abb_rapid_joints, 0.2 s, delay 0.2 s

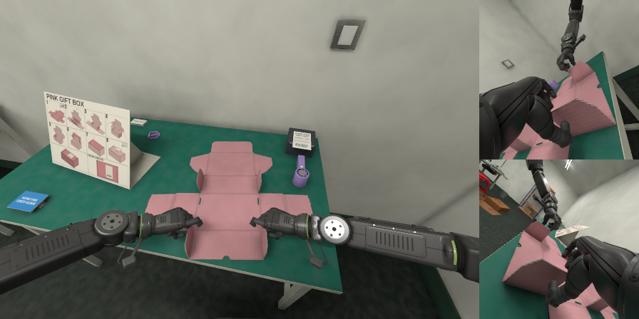R joints 50 61 -91 121 112 -6 -61, 373 -62 58, 16 48 -87, 27 82 50, 31, tips 12 9 91, 13 70 91, 5 37 62, -8 34 56, -18 33 50. L joints 24 71 -60 118 134 -22 -87, 373 141 58, 15 -47 -87, -27 82 -50, 32, tips 12 -9 91, 13 -70 92, 5 -37 63, -8 -34 56, -18 -33 50. Torso joints 730. Base. Camera 134 1 602, 70 0 -71, 0 -100 0
T_ROB_R: MoveAbsJ [50.0,61.3,-91.3,120.9,112.2,-6.0,-61.2], vmax, fine, tool0;
T_ROB_R: g_MoveTo 31.3;
T_ROB_R: Set_thumb [12.4,9.3,90.8];
T_ROB_R: Set_index [12.7,69.7,91.4];
T_ROB_R: Set_middle [4.9,36.7,62.2];
T_ROB_R: Set_ring [-8.3,33.7,55.6];
T_ROB_R: Set_little [-17.9,32.8,49.9];
T_ROB_L: MoveAbsJ [23.6,70.5,-60.4,118.0,133.9,-22.3,-87.2], vmax, fine, tool0;
T_ROB_L: g_MoveTo 31.6;
T_ROB_L: Set_thumb [12.3,-9.3,91.1];
T_ROB_L: Set_index [13.1,-70.1,91.7];
T_ROB_L: Set_middle [4.8,-36.9,62.7];
T_ROB_L: Set_ring [-8.4,-33.6,55.7];
T_ROB_L: Set_little [-18.2,-32.9,50.0];
Set_torso [729.9];
Set_base [0.0,0.0,0.0];

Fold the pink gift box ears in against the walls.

T_ROB_R: MoveAbsJ [51.9,59.3,-89.1,117.0,115.0,-11.8,-62.1], vmax, fine, tool0;
T_ROB_R: g_MoveTo 31.5;
T_ROB_R: Set_thumb [12.3,9.2,90.8];
T_ROB_R: Set_index [13.1,70.2,91.9];
T_ROB_R: Set_middle [4.9,35.9,62.3];
T_ROB_R: Set_ring [-8.4,33.7,56.3];
T_ROB_R: Set_little [-17.3,32.4,49.9];
T_ROB_L: MoveAbsJ [31.9,68.3,-65.6,115.4,126.5,-24.2,-77.9], vmax, fine, tool0;
T_ROB_L: g_MoveTo 31.8;
T_ROB_L: Set_thumb [12.3,-9.2,91.1];
T_ROB_L: Set_index [13.0,-70.0,91.3];
T_ROB_L: Set_middle [4.9,-36.4,62.6];
T_ROB_L: Set_ring [-8.4,-34.0,55.9];
T_ROB_L: Set_little [-17.3,-32.9,49.8];
Set_base [-0.1,0.2,0.0];
